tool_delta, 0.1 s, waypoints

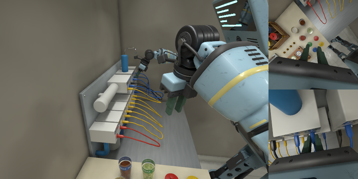R 7 373 1191, -50 86 7, 15 0 99, 13. L 115 233 402, -12 97 22, 90 1 44, 26. Base. Camera 693, -1 38 93, 100 3 0

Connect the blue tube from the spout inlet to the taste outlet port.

R497502499499504500487 L503496503499499499500 B502500502
